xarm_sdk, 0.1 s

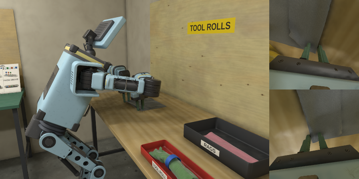R 435 -92 14, 6 1 -100, 99 8 7, 26. L 418 135 14, 6 1 -100, -100 -7 -6, 25. Base. Camera -136 -1403 501, 37 90 -24, 92 -38 -2
right.set_servo_cartesian([435.4, -92.5, 13.6, 176.3, -0.5, 94.4])
right.set_gripper_position(202)
left.set_servo_cartesian([418.2, 134.8, 13.6, -176.6, 0.2, -86.0])
left.set_gripper_position(196)
base.move(0.0, 0.0, 0.0)

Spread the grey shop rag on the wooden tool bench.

right.set_servo_cartesian([436.4, -92.7, 10.6, 176.3, -0.5, 94.4])
right.set_gripper_position(163)
left.set_servo_cartesian([418.2, 134.9, 10.6, -176.7, -0.3, -86.0])
left.set_gripper_position(165)
base.move(0.0, -0.2, 0.0)
